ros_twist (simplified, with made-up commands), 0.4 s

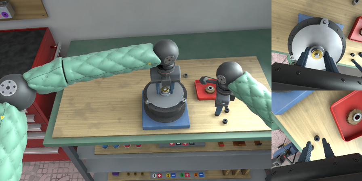R 613 -553 68, 0 0 -100, 92 -39 0, 33. L 673 -334 157, 0 0 -100, -11 -99 0, 43. Camera 57 -214 930, 64 0 -77, -10 -99 -8

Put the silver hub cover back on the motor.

right_twist: {linear: {x: 0.000, y: 0.000, z: 0.000}, angular: {x: 0.00, y: 0.00, z: 0.00}}
right_gripper: {position: 0.033}
left_twist: {linear: {x: 0.001, y: 0.000, z: -0.012}, angular: {x: 0.00, y: 0.00, z: 0.00}}
left_gripper: {position: 0.033}
